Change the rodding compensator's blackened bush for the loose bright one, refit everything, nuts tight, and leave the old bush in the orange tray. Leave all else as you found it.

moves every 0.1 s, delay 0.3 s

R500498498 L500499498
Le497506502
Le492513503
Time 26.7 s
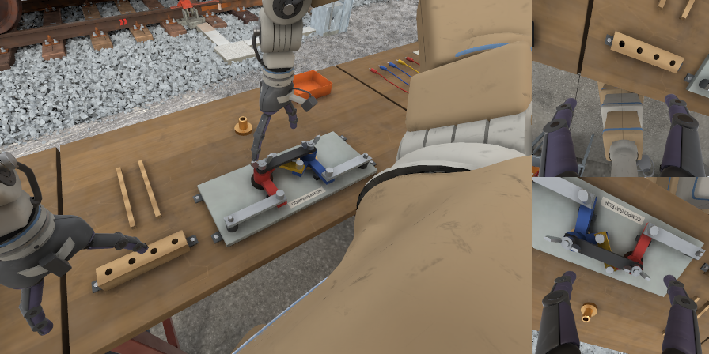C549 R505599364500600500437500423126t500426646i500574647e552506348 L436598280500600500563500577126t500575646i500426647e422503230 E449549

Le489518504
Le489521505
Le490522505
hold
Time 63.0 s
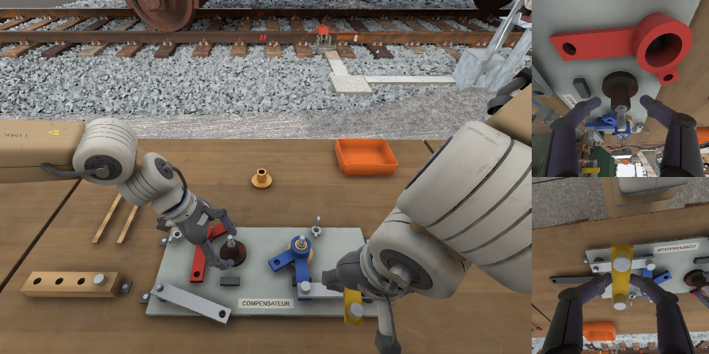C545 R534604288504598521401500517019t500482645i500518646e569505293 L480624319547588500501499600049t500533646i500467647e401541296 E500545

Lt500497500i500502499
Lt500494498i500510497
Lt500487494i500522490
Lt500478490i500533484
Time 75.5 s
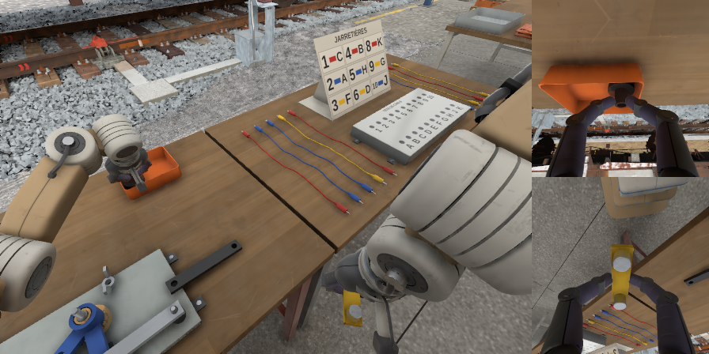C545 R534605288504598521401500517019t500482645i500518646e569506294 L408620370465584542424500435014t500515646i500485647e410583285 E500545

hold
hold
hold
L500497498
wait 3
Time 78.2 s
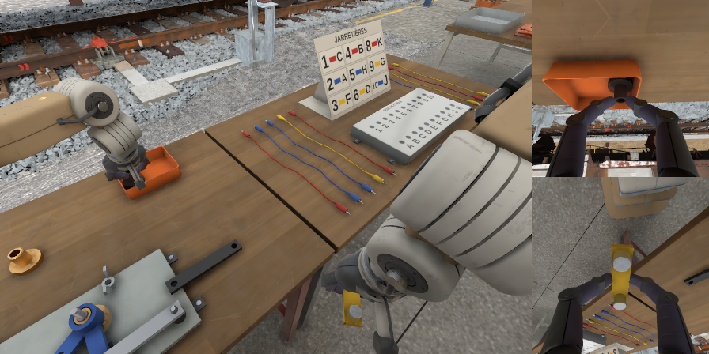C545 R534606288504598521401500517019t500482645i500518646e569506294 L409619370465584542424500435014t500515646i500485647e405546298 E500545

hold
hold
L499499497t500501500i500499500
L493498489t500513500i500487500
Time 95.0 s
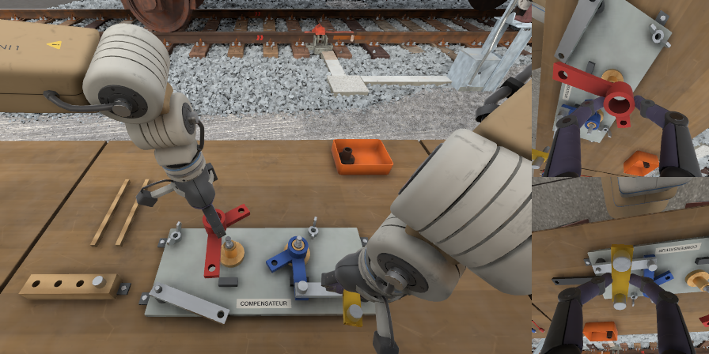C545 R534605288504598521401500517019t500482645i500518646e569506294 L475603321512599507452499588037t500525645i500472647e417519298 E500545

L500521499
L499516499
L500507498
L499501498
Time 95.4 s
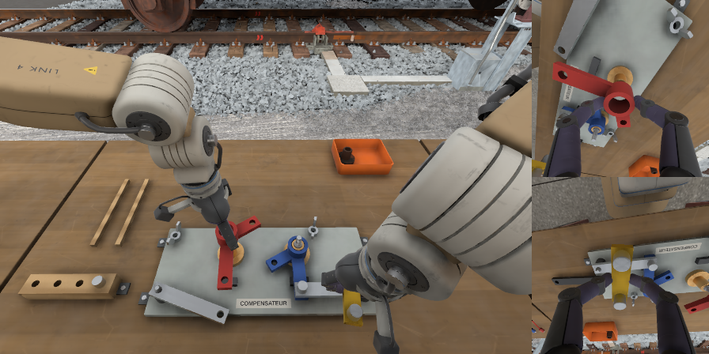C545 R534605288504598521401500517019t500482645i500518646e569506293 L479612319512599507452500588037t500526645i500472647e423523300 E500545

hold
hold
L500498500498502499500
L500498501497503499500t500477492i500537484
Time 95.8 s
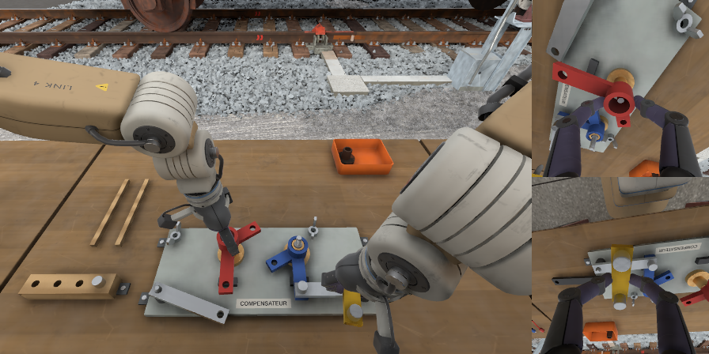C545 R534605288504598521401500517019t500482645i500518646e569506294 L479615319512599507452500588037t500525645i500472647e422525300 E500545

L500498500497503499500
L501498500498502499500
L500503499498501500500
L500509498499501500500
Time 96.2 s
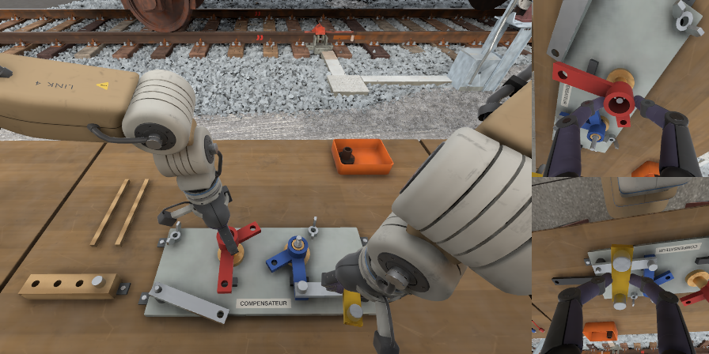C545 R534605288504598521401500517019t500482645i500518646e569506293 L479615319513599504455503589037t500526645i500472647e422526300 E500545

L500515499
L500519499
L499516499
L500510498
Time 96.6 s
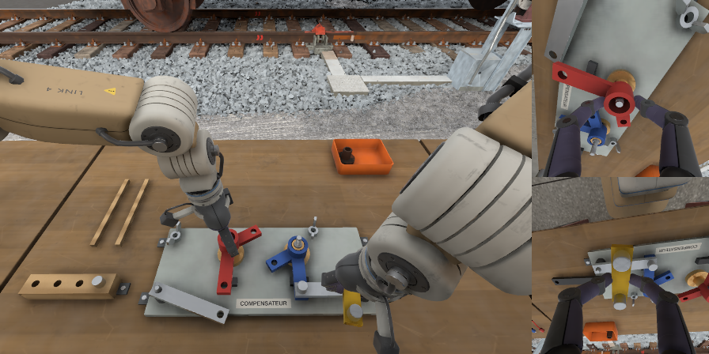C545 R534605288504598521401500517019t500482645i500518646e569506294 L479619319513599502456504590037t500526646i500472647e423529301 E500545

L500504498
hold
hold
hold
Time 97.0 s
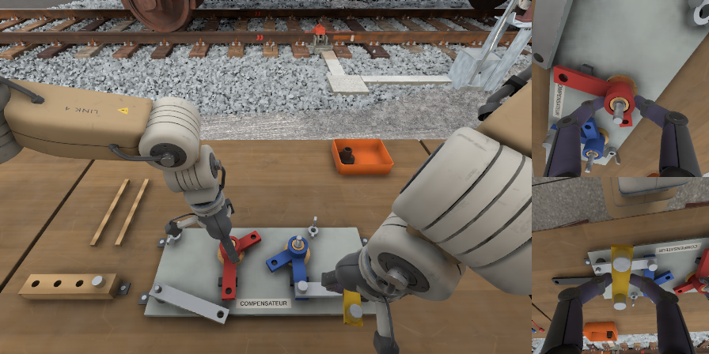C545 R534605288504598521401500517019t500482645i500518646e569506294 L479625319514599502456504590036t500526646i500473646e423532302 E500545

R494491504500496500500 L500501499t500488496i500519494
R485485512500490500500 L500500499t500501500i500501500
R472486523500481500500 Lt500502500i500498500
R462491532500474500500 L500498499t500504500i500496500
R455495538500470501500 L499491497500501501500t500510500i500491500
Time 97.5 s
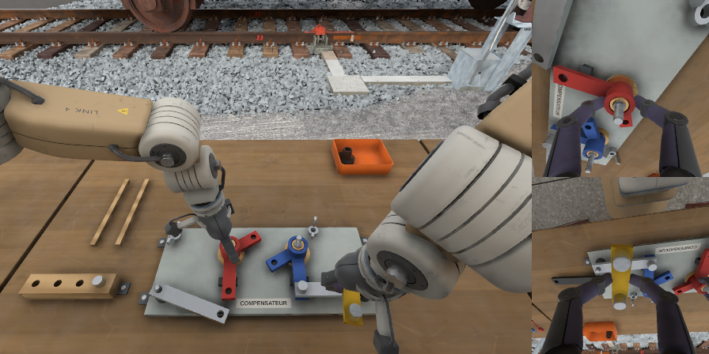C545 R533604289503598521401500515019t500482645i500518646e569506294 L479625320514599502456504590037t500526646i500473646e423532302 E500545

R454500539500469501500e483511505 L497482493500504501500t500510500i500490500
R454511539501469501500e476516506 L491480480500514504500t500507500i500494500
R457522536501470501500e472523507 L485483465499525507500t500502500i500498500
R466534529501476501500e474531508 L480490453500535510500
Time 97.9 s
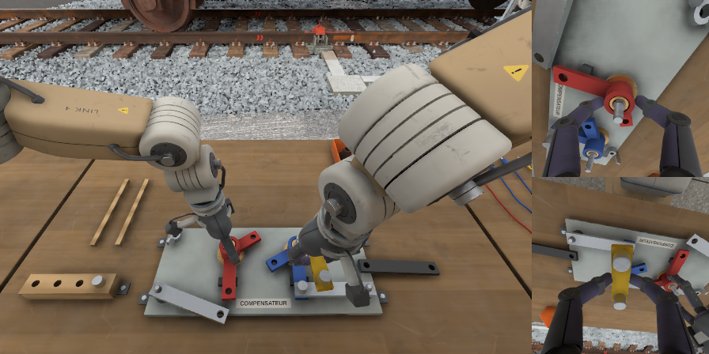C545 R516601304495598519403500476019t500482645i500518646e565508294 L479623319513599502458504590050t500534646i500467647e423530301 E500545

R478539519501485501500e479532507 L478498448501539511500
R490531508501493501500 L479512452501536510500
R497519501 L483522460501529509500
R500509499 L490526474501518506500
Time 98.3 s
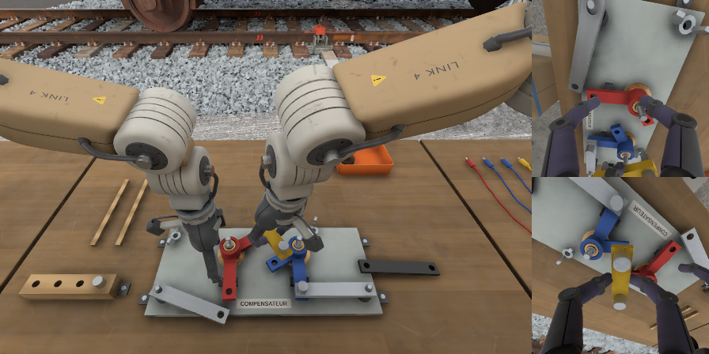C545 R500612317488598515419500442019t500482645i500518646e554519297 L472618304503600499495501600059t500538646i500462647e423523300 E500545

R501502499 L497522488501508502500
L499513496
hold
hold
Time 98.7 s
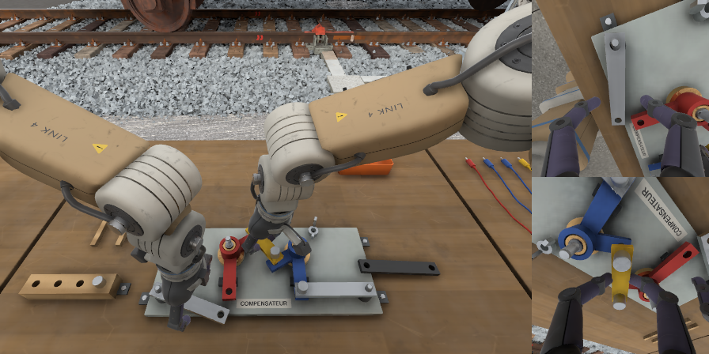C545 R498620319487598516421499439019t500482645i500518646e553524298 L465627291493600502530500595058t500538646i500462647e429529301 E500545

hold
hold
L501499499
R501497499
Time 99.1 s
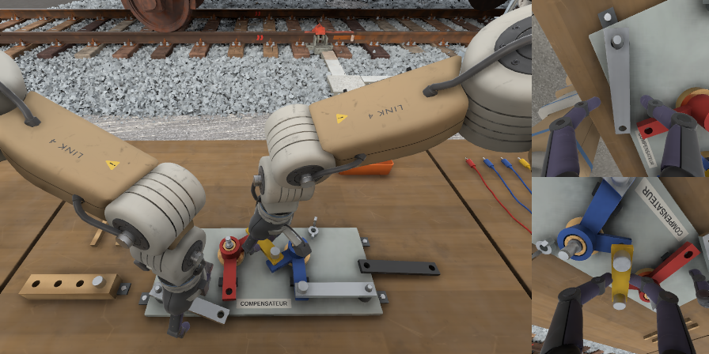C545 R498620319487598516421499439019t500482645i500518646e553524298 L465629290493600503531500595058t500538646i500462647e429530301 E500545

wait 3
L510490498499496497500
L521482496498492492500e495490498
L536480494497486486500e491493499
L546484493496482482500e492503500
L541495494497484484500
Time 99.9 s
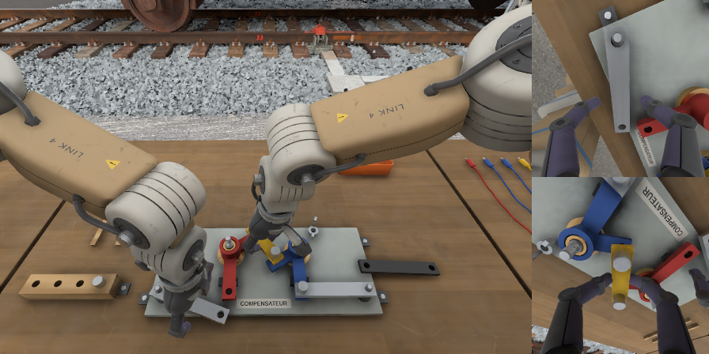C545 R498620319487598516421499439019t500482645i500518646e553524298 L468627290496600501527500596058t500538646i500462647e428528301 E500545

L527508496499490489500
L514515497500495494500
L504516498
L498510499
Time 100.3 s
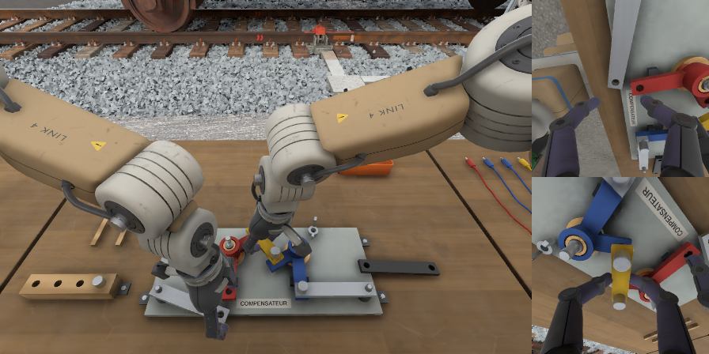C545 R498620319487598516421499439019t500482645i500518646e553524298 L484623288517599499506500600058t500538646i500463647e427531302 E500545

L495503499
L495499499
L495499499
L495499499
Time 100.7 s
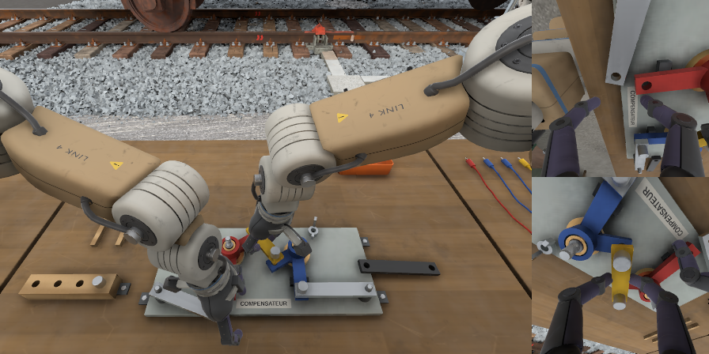C545 R498620319487598516421499439019t500482645i500518646e553524298 L486629288520598499503500600058t500538646i500463647e427536302 E500545

L496498499
L500494499
L501489499
L494485500500503504500
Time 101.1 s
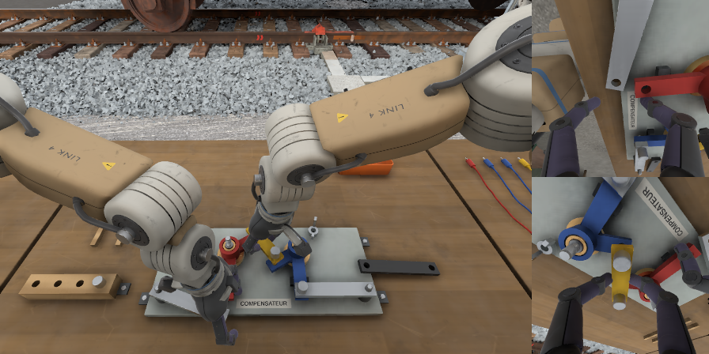C545 R498620319487598516421499439019t500482645i500518646e553524298 L484629288521598499503500600058t500538646i500463647e424536302 E500545

L483484501500508509500
L469487504501514515500
L460492505502518520500
L465502504502515518500
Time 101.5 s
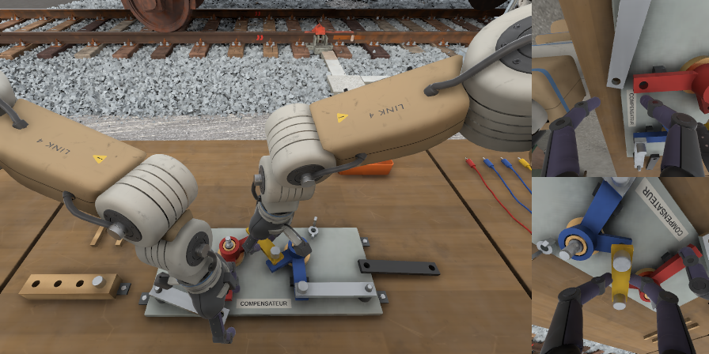C545 R498620319487598516421499439019t500482645i500518646e553524298 L482624288517599499506500600058t500538646i500463647e424530301 E500545

L477510502502510512500e514500500
L489515500e509507501
L496516500
L499510499
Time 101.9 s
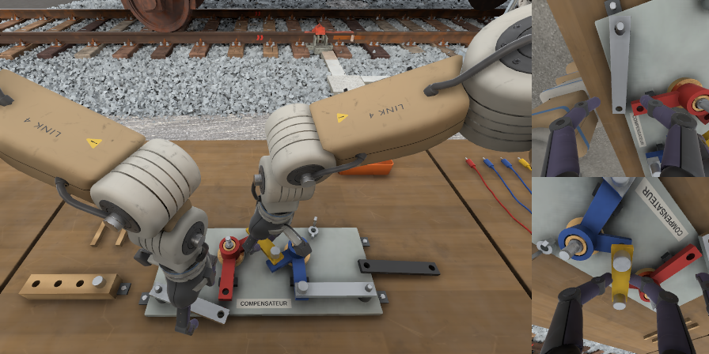C545 R498620319487598516421499439019t500482645i500518646e553524298 L467623290494600500527502596058t500538646i500463647e429526301 E500545

L501503499
hold
hold
Lt500494500i500506500
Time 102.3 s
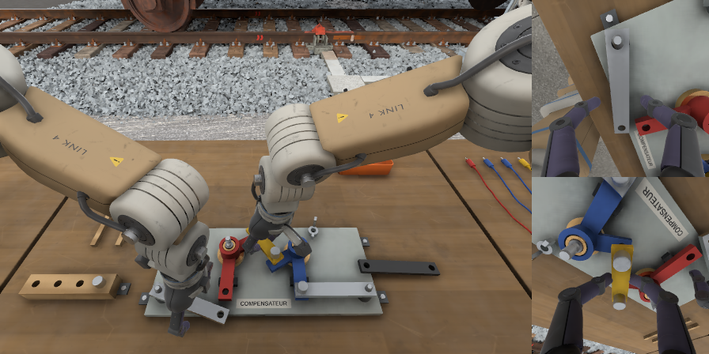C545 R498620319487598516421499439019t500482645i500518646e553524298 L465629290491600501529502596058t500538646i500463647e430529301 E500545

Lt500488500i500512500
Lt500488500i500512500
Lt500488500i500512500
Lt500488500i500512500
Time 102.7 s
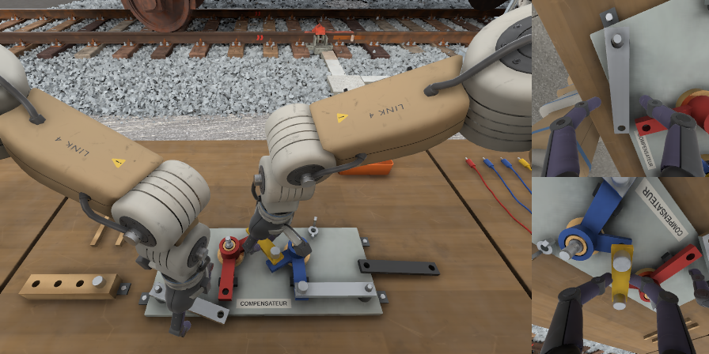C545 R498620319487598516421499439019t500482645i500518646e553524298 L465629291491600501529502596049t500532646i500467647e430529301 E500545

Lt500492500
Lt500494498i500510497
Lt500488494i500520491
Lt500480490i500531484
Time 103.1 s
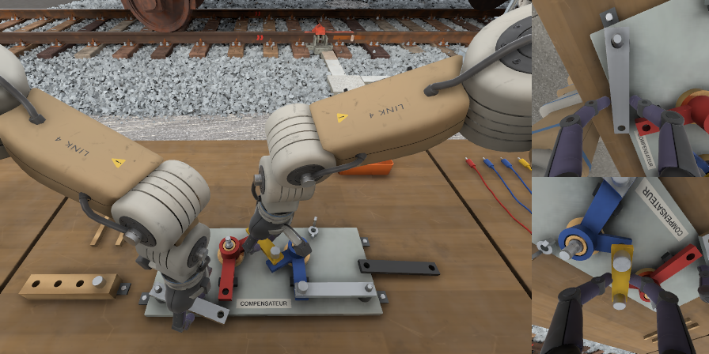C545 R498620319487598516421499439019t500482645i500518646e553524298 L465629291491600501529502596024t500520646i500479647e430529301 E500545

Lt500478490i500531484
R501498499 L500497499t500478490i500532484
R501501499 L500494499498500494500t500478490
R500506499 L499490500496499488500
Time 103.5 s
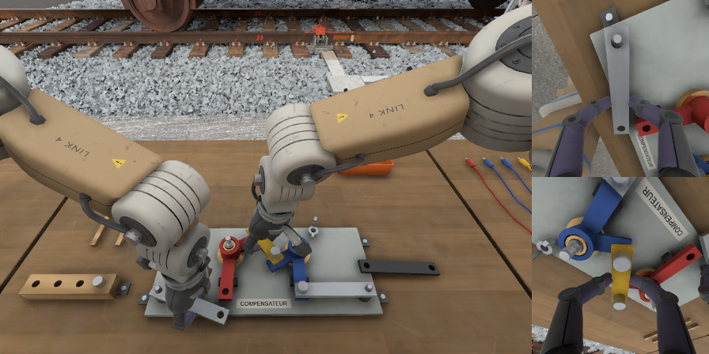C545 R498620319487598516421499439019t500482645i500518646e553524298 L465629290491600501529502596020t500518645i500482646e430529301 E500545

R499510499501499500500 L499489502496497486500
R500512499 L499491503497494489500
R501509499 L501494505499490494500
R501506498 L502496507500487498500
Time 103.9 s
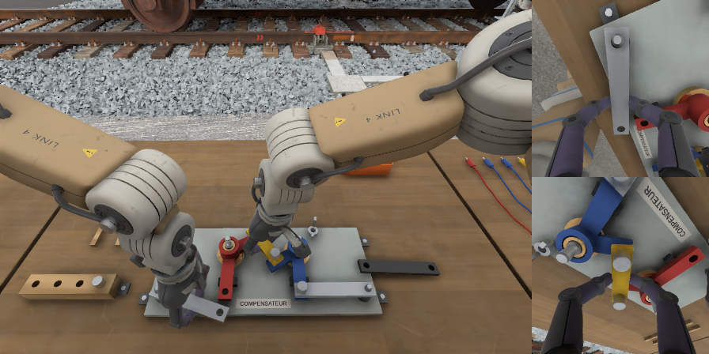C545 R498623319487598516421500438019t500482645i500518646e553526299 L465627291505600497527502596019t500518645i500482646e418529300 E500545

R501502499 L502497509500485500500
L502499509500485502500
L502501507500488504500
L502501503500493505500
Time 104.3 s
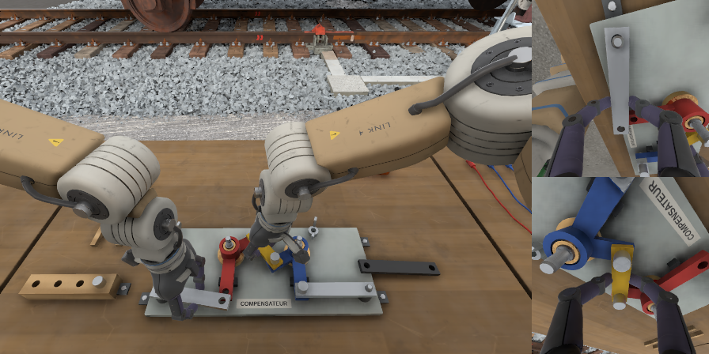C545 R498627319487598516421500438019t500482645i500518646e552528299 L466625294511599497511502599020t500518645i500482646e412529299 E500545

hold
hold
L500498499501500500500
hold
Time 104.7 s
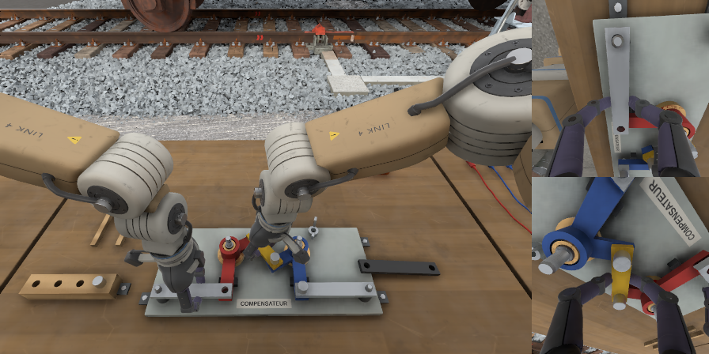C545 R498627319487598516421500438019t500482645i500518646e552528299 L466626296506600498499502600020t500518645i500482646e416530300 E500545

hold
Rt500517493i500476490 Lt500483493i500525489
Rt500506498i500491497 Lt500494498i500509497
R501498499t500499500i500501500 Lt500501500i500499500
R501496499t500497500i500503500 L499496499500501500500t500503500i500497500
R501491498t500495500i500504500 L493491500500505500500t500505500i500495500
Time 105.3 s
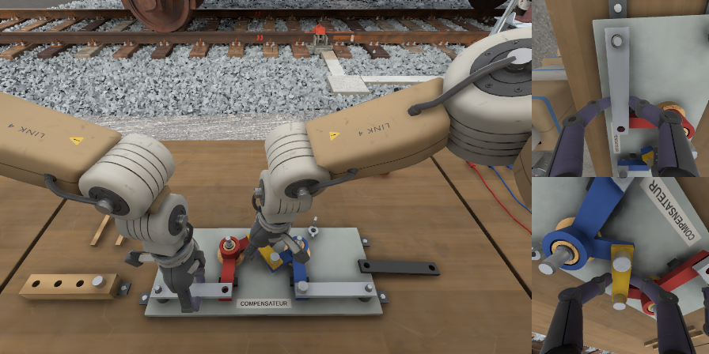C545 R498627319487598516421500438020t500482645i500518646e552528299 L466626296506600499499502600020t500518645i500481646e416530300 E500545

R503484498t500488500i500511500 L484486500500511501500t500510500i500491500
R511470498500497501500 L470483502500521501500
R523460497500492501500i500507500e530468497 L457483503501529502500t500505500i500495500
R540461495501486501500 L450488503501534502500e459487482
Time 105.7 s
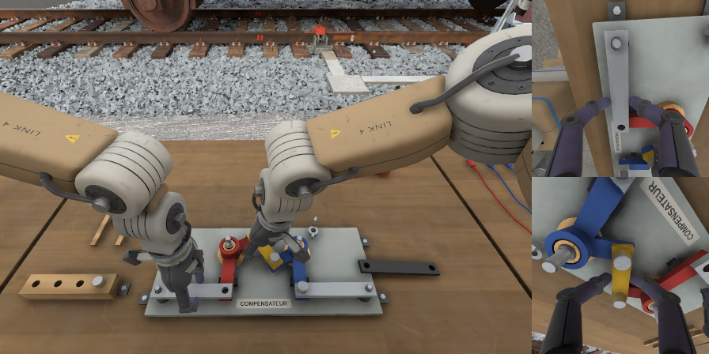C545 R498625319487598516421500438028t500478645i500522646e553526299 L464624297506600498503501600028t500522645i500477646e413527299 E500545

R554471494501482501500t500500501 L449495503501535502500e461492480
R563483493501479501500 L448498504501536502500e459495477
R565493493501477501500 L448499504501536502500e463499476
R565498493501477502500 L448499504502536502500e465500474
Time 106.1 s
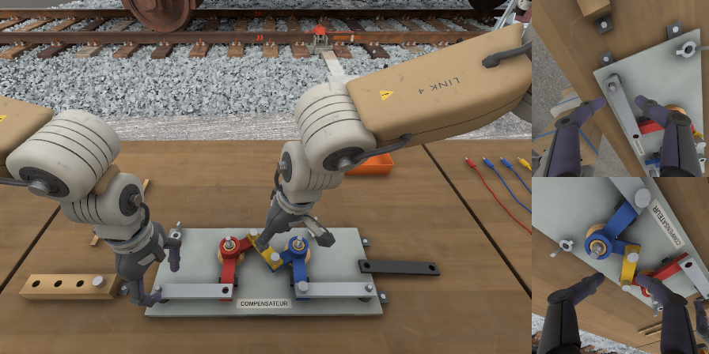C545 R510611318483597516431500428046t500468645i500531646e572514297 L446619298503600498544501590041t500529646i500471646e396522292 E500545

R566502493500477502500 L451499503502534501500e464507472
R565509493500478502500e562520474 L463498502502526501500e473511478
R563519493501478501500e556533475 L476498501501517501500
R562532494501478501500e547540476 L489499501
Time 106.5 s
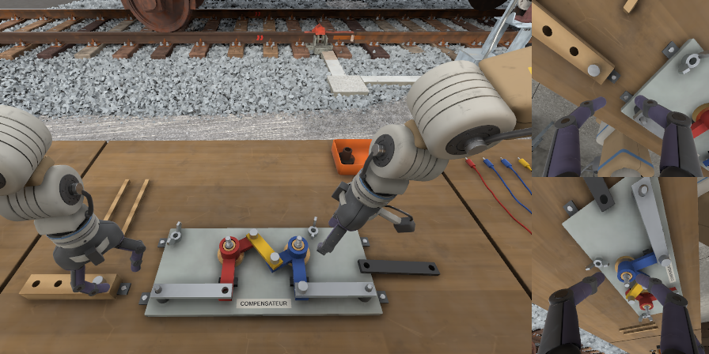C545 R533608316477597512454500411045t500469646i500531646e594512292 L426619300501600498579500562041t500529646i500471646e384521283 E500545

R560540494500479501500e535540479 L497499500500503501500
R545534495500485501500e521529485
R530523496501490500500e511519491
R513510497501494500500
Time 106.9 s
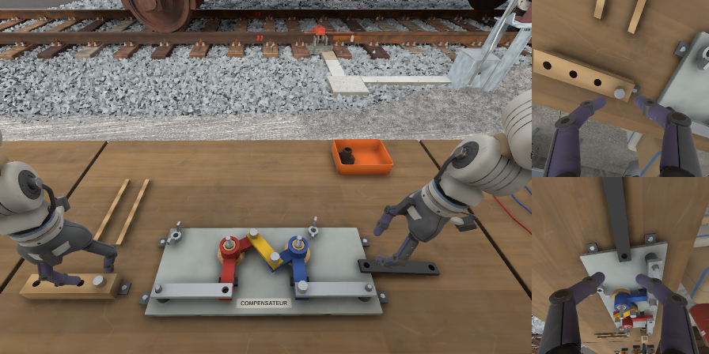C545 R562618313471596503487500401045t500469646i500531646e622528278 L415619301500600500592500539041t500529646i500471646e375524276 E500545

R504502499
hold
hold
hold
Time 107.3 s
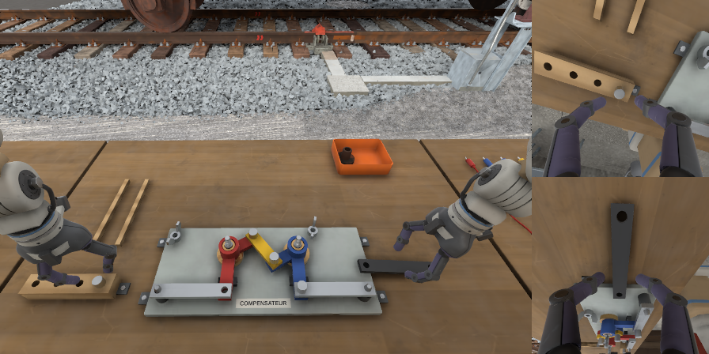C545 R573627312470595500501500400045t500469646i500531646e625533275 L415619301500600500593501538041t500529646i500471646e375524276 E500545

hold
R499499499
hold
R499498499
R499498499
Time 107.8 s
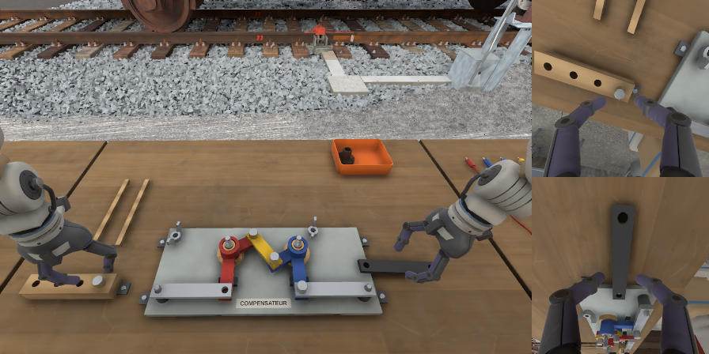C545 R573627312470595500501500400045t500469646i500531646e625533275 L415619301500600500593501538041t500529646i500471646e375524276 E500545

hold
hold
R500506499 L500506499t500499500i500503500
R500514499 L499513499t500495499i500509498
R501518499500500499500 L499517498t500498500i500503499
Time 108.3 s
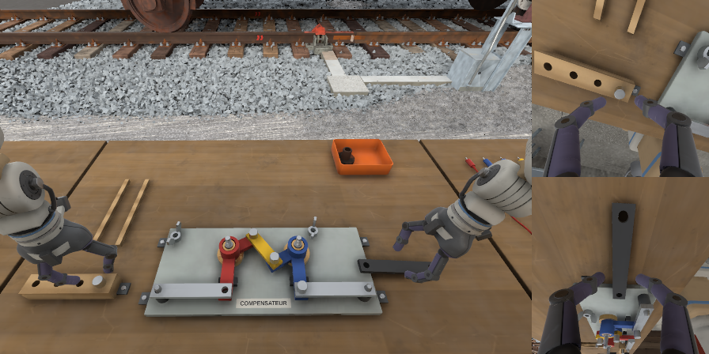C545 R573627312470595500501500400045t500469646i500531646e625532275 L415619301500600500593501538041t500529646i500471646e375524276 E500545

R500516499 L499515499501500500500t500493499i500510498
R500510499 L500510499t500501501i500496501e499511502
L500503498t500502501
hold
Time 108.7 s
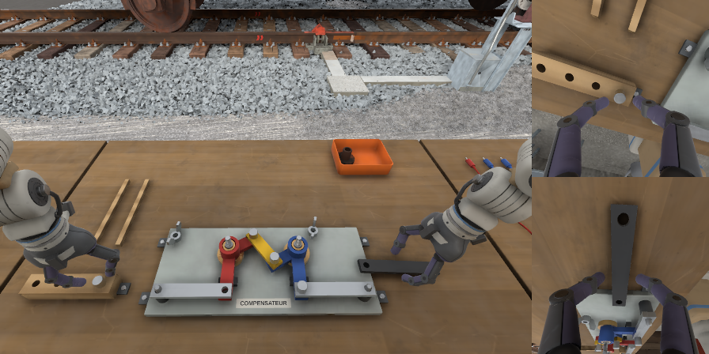C545 R573632312471596500501500400045t500469646i500531646e624536277 L414625301499600499593501538033t500526645i500476645e375528278 E500545

L500498499i500497501
hold
hold
Rt500512500i500489501 Lt500488500i500512500
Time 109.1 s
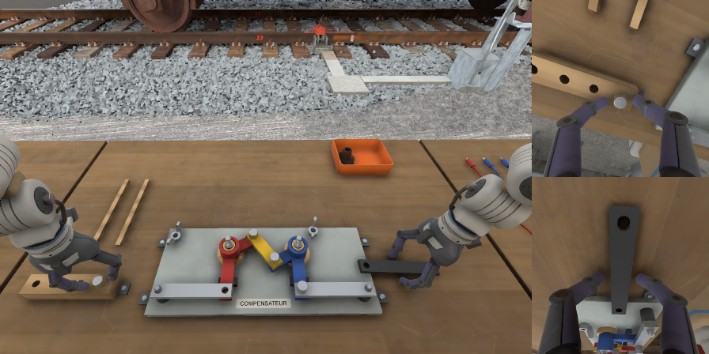C545 R573635312471596500501500400045t500469646i500531646e624537277 L414627301500600500593500538036t500527646i500474646e375530277 E500545

hold
Rt500513500i500488500 Lt500488500i500513500
Rt500506500i500494500 Lt500497499i500505499
Rt500502499i500498499 Lt500490496i500514494
Rt500510496i500485495 Lt500482491i500526486
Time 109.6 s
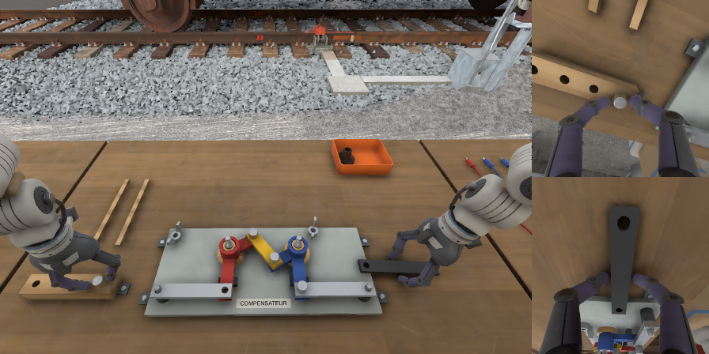C545 R573634312471596500501500400027t500479646i500523647e624537277 L414627301500600500593500538019t500517646i500482647e375530277 E500545

Rt500518492i500474488 Lt500477488i500532482
Rt500522490i500468485 Lt500478489
R500495499t500522490i500469485 L500494499t500478489
R500488499t500522490i500468484 L500486499
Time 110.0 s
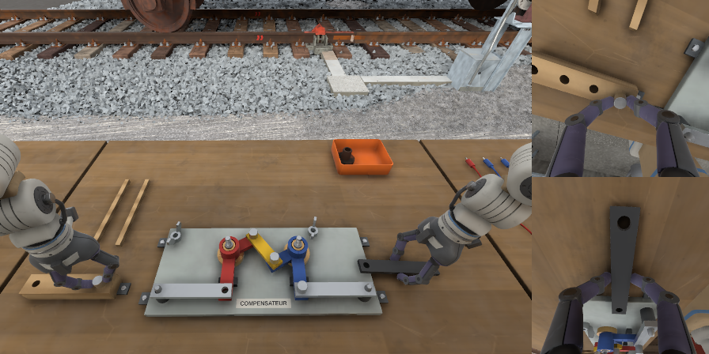C545 R573634312471596500501500400023t500481646i500520647e624537277 L414627301500600500593500538013t500515645i500485646e375530277 E500545

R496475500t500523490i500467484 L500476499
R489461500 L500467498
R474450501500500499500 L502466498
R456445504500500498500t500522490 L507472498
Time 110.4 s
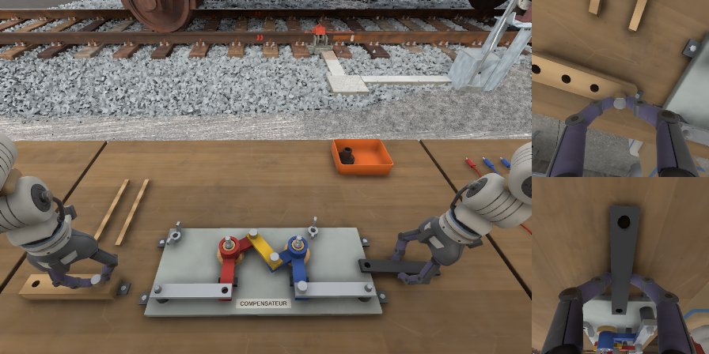C545 R573632312471596500501500400022t500481646i500520646e624534276 L414623301500600500593500538013t500514645i500485646e374527276 E500545

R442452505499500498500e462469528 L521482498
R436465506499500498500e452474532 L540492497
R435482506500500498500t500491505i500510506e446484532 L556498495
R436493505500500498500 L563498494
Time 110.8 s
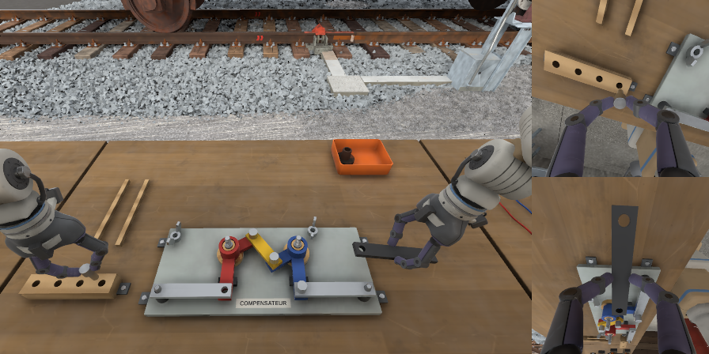C545 R563615314472596500501501400017t500484645i500518646e620527280 L416612301500600501593500538013t500514645i500485646e374522275 E500545

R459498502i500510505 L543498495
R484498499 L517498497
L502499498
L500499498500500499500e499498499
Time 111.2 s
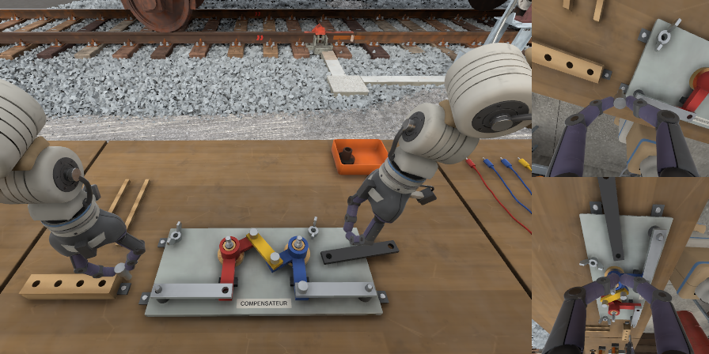C545 R536605316476597500501500400004t500488645i500509645e599518292 L436610300499600500593501538013t500514645i500485646e390518287 E500545

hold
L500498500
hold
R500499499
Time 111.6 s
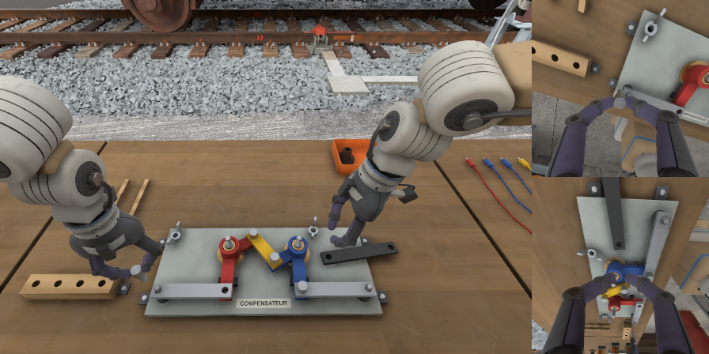C545 R532605316476597500501500400013t500485646i500515647e596518294 L441610299500600500593500538013t500514645i500485646e394517289 E500545

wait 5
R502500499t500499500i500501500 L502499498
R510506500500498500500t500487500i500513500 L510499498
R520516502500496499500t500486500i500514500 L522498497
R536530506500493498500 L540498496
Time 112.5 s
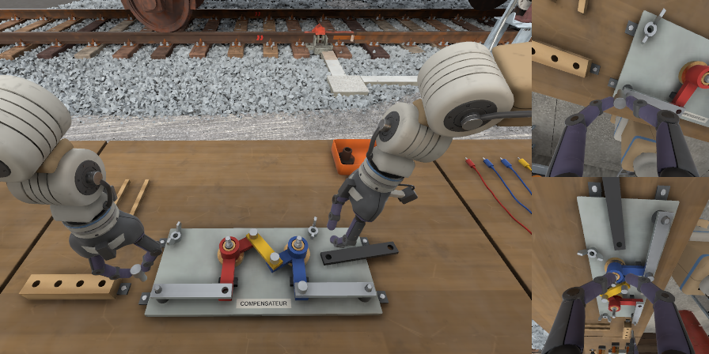C545 R532605316475597500501500400013t500485646i500515647e596519294 L441610299500600500593500538013t500514645i500485646e394517289 E500545

R547540508501490498500 L555499495
R542535507501491498500 L563499495
R530525504501494498500 L564498494
R514511501 L551499494e552499505
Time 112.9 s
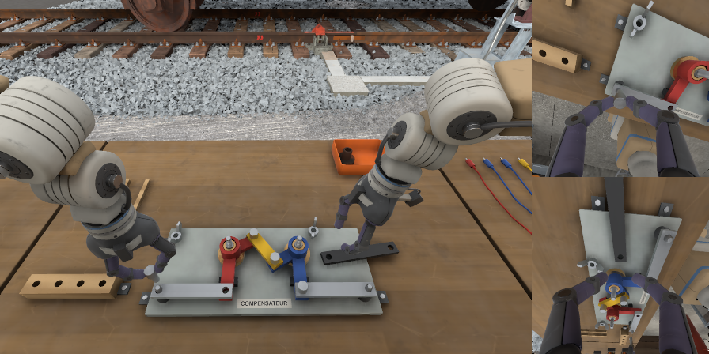C545 R543615318477597498508499400040t500471646i500527647e602525293 L453610298500600500593500538013t500514645i500485646e409517295 E500545

L536502495e537501502
L518507497
L506511499
R499499499 L500508499
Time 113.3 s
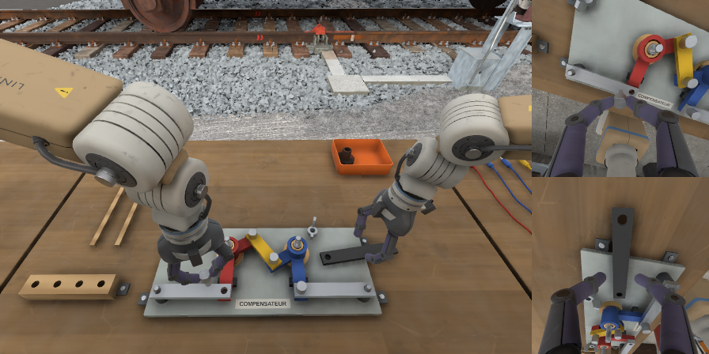C545 R553624320479598497516500401041t500471646i500529647e604529291 L475610297499600500593501538013t500514645i500485646e429517298 E500545

R500499499500499500500
hold
R499498498500500500500
L498499499
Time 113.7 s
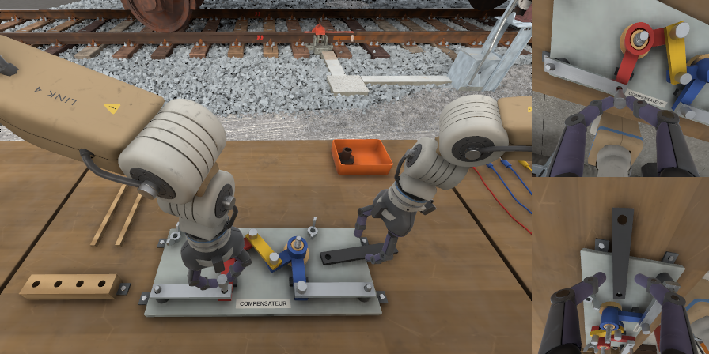C545 R553624320479598497516500401041t500471646i500529647e605529292 L479614296500600500593500538013t500514645i500485646e432520299 E500545

hold
hold
hold
hold
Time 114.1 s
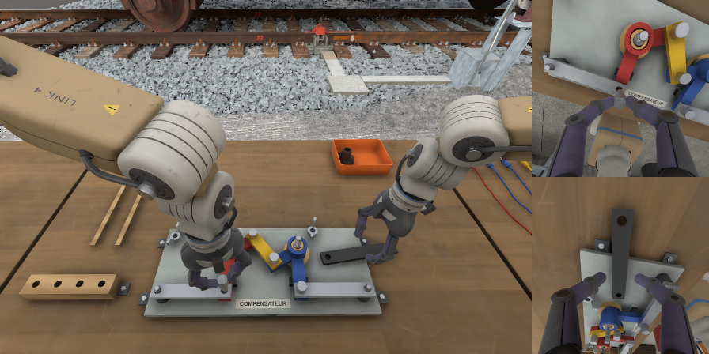C545 R553624320479598497516500401041t500471646i500529647e605529292 L479614296500600500593500538013t500514645i500485646e432520299 E500545

L498498499
hold
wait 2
R499506499
R499513499
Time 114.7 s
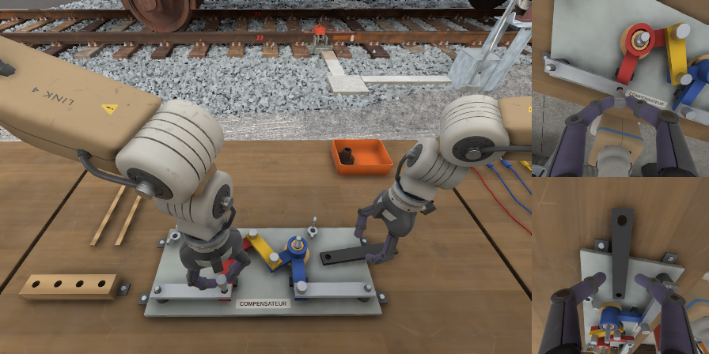C545 R553624320479598497516500401041t500471646i500529647e605529292 L479614296500600500593500538013t500514645i500485646e431520299 E500545

R499516500
R499515500
R499510499
R499505498
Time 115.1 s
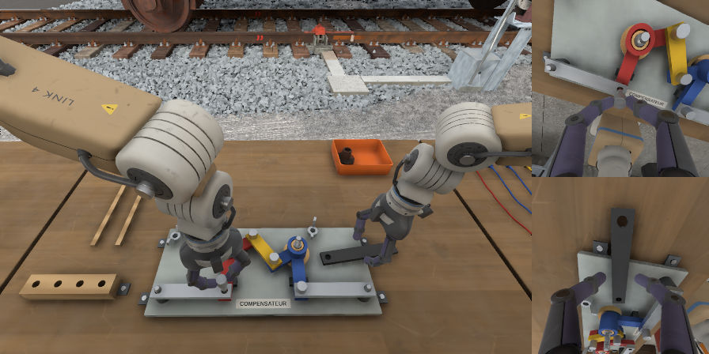C545 R553629320479598496516500401041t500471646i500529647e604532293 L479614296500600500593500538013t500514645i500485646e431520299 E500545

hold
R499502499
hold
hold
